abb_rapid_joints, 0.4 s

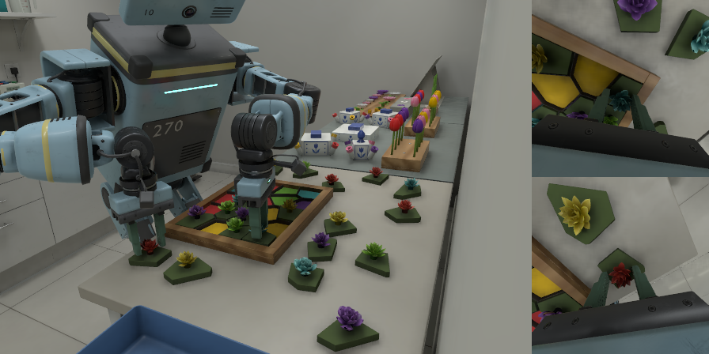R joints 107 69 -91 135 77 -84 74, 364 -285 34, 0 0 -100, -13 -99 0, 41. L joints 110 -8 -86 66 -102 91 101, 510 -106 49, 0 1 -100, 46 -89 -1, 37. Torso joints 364. Base. Camera 1029 -610 432, -66 67 -35, 72 69 -4
T_ROB_R: MoveAbsJ [107.3,69.0,-91.3,134.6,77.3,-83.9,73.8], vmax, fine, tool0;
T_ROB_R: g_MoveTo 41.4;
T_ROB_L: MoveAbsJ [109.6,-7.7,-85.6,65.9,-101.9,91.3,100.6], vmax, fine, tool0;
T_ROB_L: g_MoveTo 37.3;
Set_torso [364.4];
Set_base [0.0,0.0,0.0];

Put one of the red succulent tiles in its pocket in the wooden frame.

T_ROB_R: MoveAbsJ [107.3,68.9,-91.4,134.5,77.3,-83.9,73.8], vmax, fine, tool0;
T_ROB_R: g_MoveTo 35.4;
T_ROB_L: MoveAbsJ [109.3,-7.7,-85.8,65.6,-102.1,90.9,100.5], vmax, fine, tool0;
T_ROB_L: g_MoveTo 35.0;
